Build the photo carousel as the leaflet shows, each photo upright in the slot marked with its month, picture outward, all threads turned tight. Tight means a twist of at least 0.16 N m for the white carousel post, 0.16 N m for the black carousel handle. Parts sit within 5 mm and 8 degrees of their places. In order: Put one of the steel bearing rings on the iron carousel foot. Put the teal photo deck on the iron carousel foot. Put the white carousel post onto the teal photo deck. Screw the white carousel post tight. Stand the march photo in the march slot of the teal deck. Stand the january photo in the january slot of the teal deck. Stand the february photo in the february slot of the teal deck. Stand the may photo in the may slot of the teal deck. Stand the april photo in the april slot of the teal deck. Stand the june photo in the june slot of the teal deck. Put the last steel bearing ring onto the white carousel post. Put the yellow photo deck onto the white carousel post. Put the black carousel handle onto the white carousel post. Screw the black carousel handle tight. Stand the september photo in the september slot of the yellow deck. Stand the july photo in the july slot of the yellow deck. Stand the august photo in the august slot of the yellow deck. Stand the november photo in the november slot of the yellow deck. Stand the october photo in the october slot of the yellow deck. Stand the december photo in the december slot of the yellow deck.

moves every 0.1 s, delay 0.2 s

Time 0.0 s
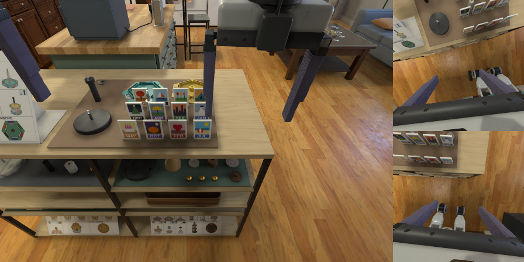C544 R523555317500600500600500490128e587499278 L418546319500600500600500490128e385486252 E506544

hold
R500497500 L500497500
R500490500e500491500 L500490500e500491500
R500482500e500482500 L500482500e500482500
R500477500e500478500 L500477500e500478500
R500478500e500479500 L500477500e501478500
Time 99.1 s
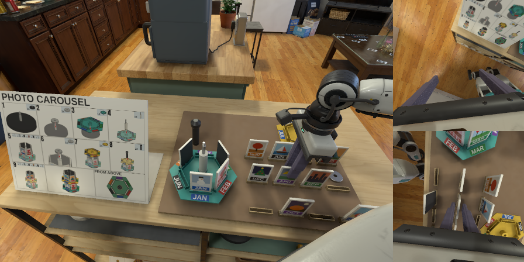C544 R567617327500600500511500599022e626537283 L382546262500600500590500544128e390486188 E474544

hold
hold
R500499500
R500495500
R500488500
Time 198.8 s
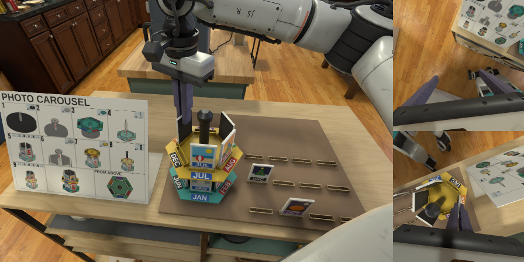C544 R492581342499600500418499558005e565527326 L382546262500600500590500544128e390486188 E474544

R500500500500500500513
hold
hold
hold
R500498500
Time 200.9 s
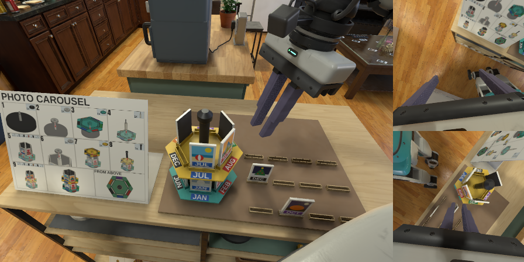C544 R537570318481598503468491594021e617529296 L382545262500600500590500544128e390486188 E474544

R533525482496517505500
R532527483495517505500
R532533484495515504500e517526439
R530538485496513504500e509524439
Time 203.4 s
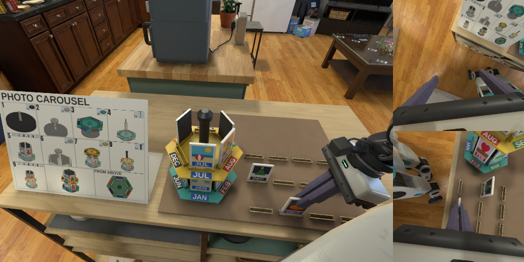C544 R564614304470595503511500599005e633547244 L382545262500600500590500544128e390486188 E474544

R496471503501498500500e500503507
R487464509502493499500
R478460517503486497500
R472460522506475494500
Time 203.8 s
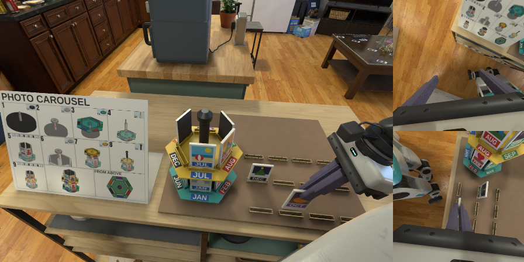C544 R560600307471596504504497600005e633548250 L382546262500600500590500544128e390486188 E474544

R469460524508466492500
R471463522508461491500
R473467520508458491500
R474469520507456492500
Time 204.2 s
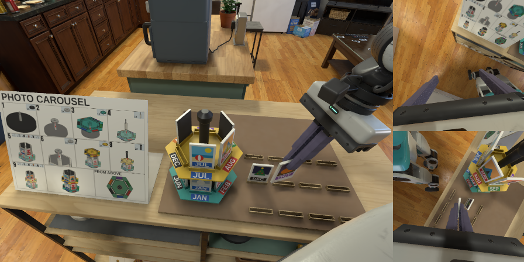C544 R548583316482598502451490587005e627537281 L382546262500600500590500544128e390486188 E474544

R475469520505456492500e465472546
R475468520504457491500
R475468520503457491500
R475469520501456492500
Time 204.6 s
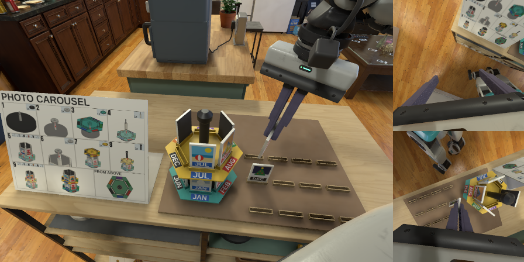C544 R538570324493600501410494544005e611525303 L382545262500600500590500544128e390486188 E474544

R475469520499456492500e457471523
R475469519498456492500e456462514
R475468519497456492500e456457506
R475469520496456493500e454457500
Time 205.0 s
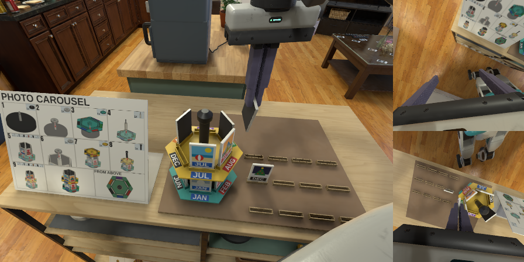C544 R526556333507600498403506477005e591511314 L382545262500600500590500544128e390486188 E474544

R474471521495456493500e451460496
R473478522494458493500e447466493
R472487522493462494500e447475493
R477505519493468495500e458493499
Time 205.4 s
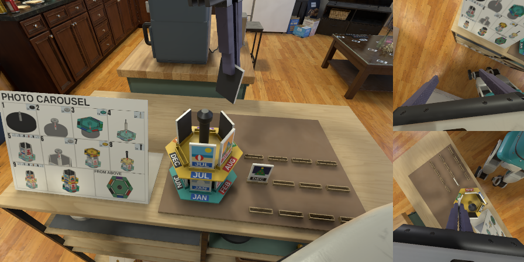C544 R515544342520598498439510422005e568493313 L382545262500600500590500544128e390486188 E474544

R484524514494473496500e473509507
R492542508494477496500e489518512
R498552504494480497500e498521513
R500551501496487498500
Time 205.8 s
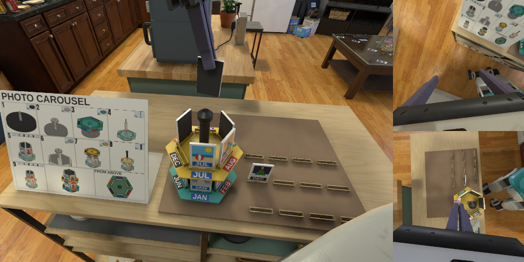C544 R507556348529596498482503402005e555495315 L382546262500600500590500544128e390486188 E474544

R500543500498495500500
R500532500
R500523499
R500512500
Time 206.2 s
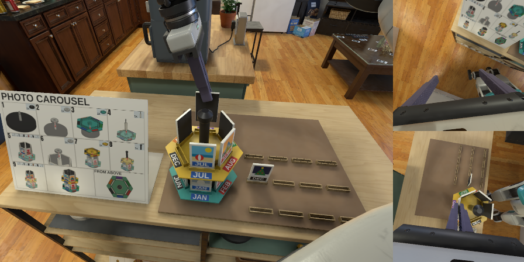C544 R507573348530595497490500401005e555503319 L382545262500600500590500544128e390486188 E474544

R500503500500500500500
hold
hold
hold
R500503500500499500500
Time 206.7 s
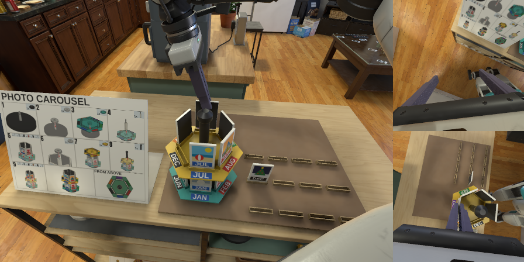C544 R507575348530595497490500401005e556504320 L382545262500600500590500544128e390486188 E474544

R499506500
R500507500
R500507500
R500509500
R500509500
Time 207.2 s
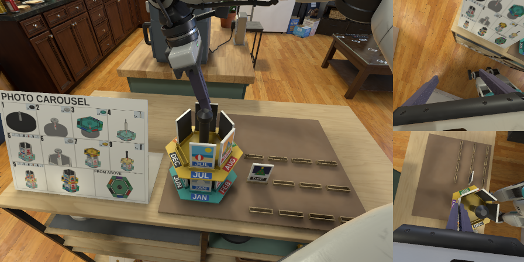C544 R507577348530595498491500400005e556505320 L382545262500600500590500544128e390486188 E474544

R500506500
hold
hold
hold
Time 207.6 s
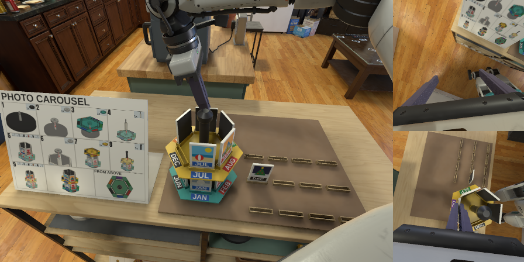C544 R507580348530595498491500400005e556506321 L382545262500600500590500544128e390486188 E474544

R500500500500500500513
hold
hold
hold
hold
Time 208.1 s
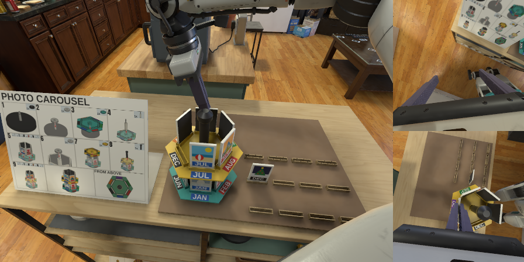C544 R507580348530595498491500400018e556506321 L382545262500600500590500544128e390486188 E474544

hold
R500494500
R500484500
R503475499
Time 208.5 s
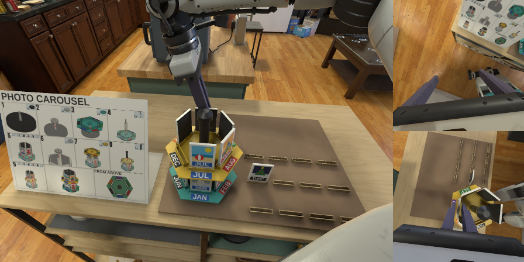C544 R507579348530595498491500400018e556506320 L382545262500600500590500544128e390486188 E474544

R508472497
R517477492500500501500e520486493
R529488486500500503500
R538498483500501505503
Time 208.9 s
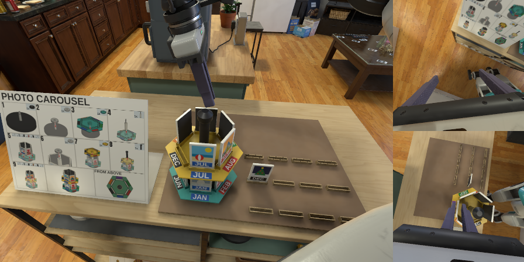C544 R513568346528596498491501400018e561501318 L382546262500600500590500544128e390486188 E474544

R541507481500501507500
R541514481500501507500
R540519481500500508500
R536525483500500508500
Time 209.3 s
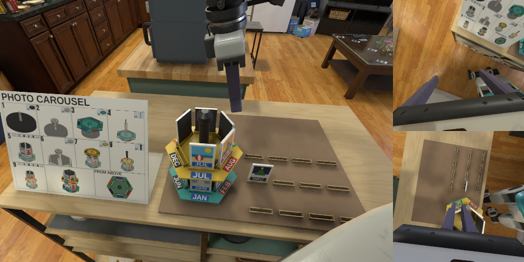C544 R531572338518598499490501401018e586504313 L382546262500600500590500544128e390486188 E474544

R532531485500501508500
R526537488500501507500
R520542491500501507500
R514544493500500506500
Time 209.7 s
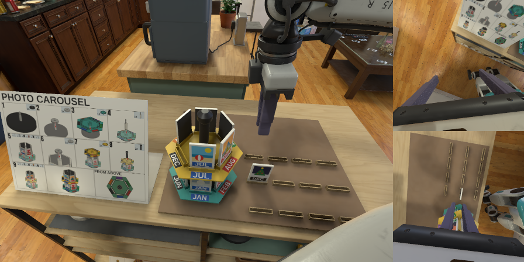C544 R543584332507600500489500401021e608518304 L382546262500600500590500544128e389486188 E474544

R509543495500500504500
R505537497
R502529499
R501518500
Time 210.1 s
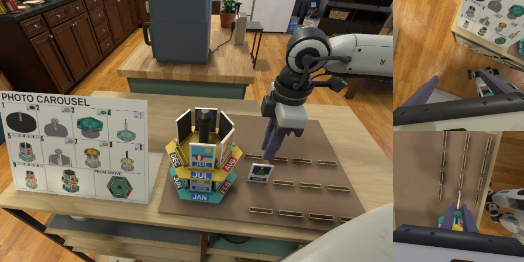C544 R547603329500600500489500401021e615528299 L382546262500600500590500544128e390486188 E474544

R500507501
hold
hold
R499509500
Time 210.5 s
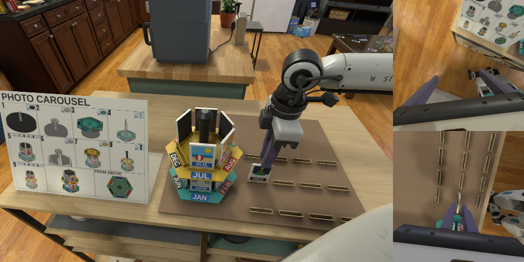C544 R547608330500600500489500401021e615529300 L382546262500600500590500544128e390486188 E474544

R499519499
R500521499e500509502
R500516500e500506501
R500509500
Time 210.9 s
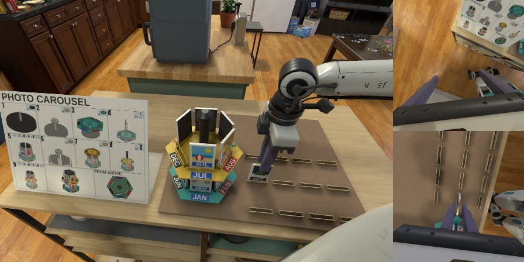C544 R547615329500600499489499401021e614531301 L382546262500600500590500544128e390486188 E474544

hold
hold
R500500500500500500479
hold
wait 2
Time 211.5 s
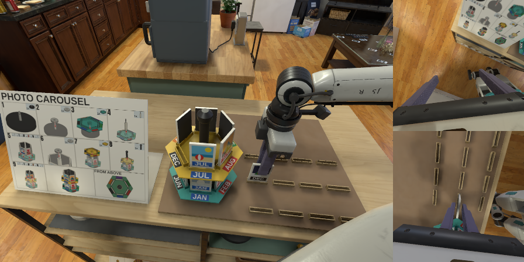C544 R547616329500600500489500401021e614531301 L382545262500600500590500544128e390486188 E474544

hold
hold
hold
R500495500
R500488500
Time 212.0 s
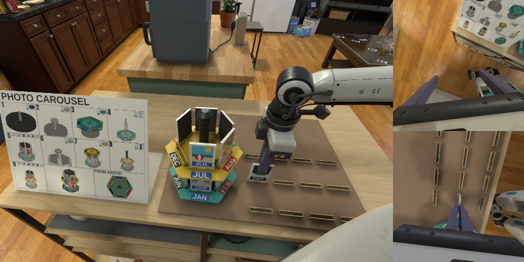C544 R547616329500600500489500401005e614531301 L382545262500600500590500544128e390486188 E474544

R500479500
R500470500
R500460500500501500500
R500452500500502500500
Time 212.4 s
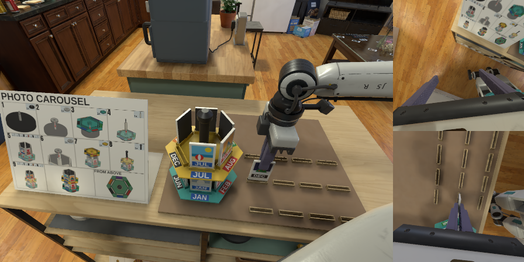C544 R547607329500600500489500401005e615530299 L382545262500600500590500544128e390486188 E474544

R500449500500504500500
R499449500500507499500
R496449500499510499500e492482506
R492450499499513500500e489478507
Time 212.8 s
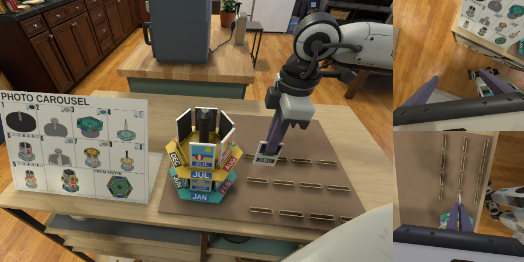C544 R547588329499600501484501401005e615526299 L382545262500600500590500544128e390486188 E474544

R487451499500515500500e485475509
R481453499500515499500e480472511
R472459499500516499500e474469513
R464464498500516500500e469469513
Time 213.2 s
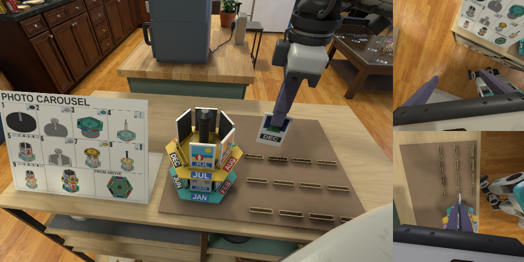C544 R541563329500600500462500408005e609515303 L382545262500600500590500544128e390486188 E474544

R459470498500516500500e465469512
R456475498500516501500e462470510
R454476498500516501500
R454477497500516501500
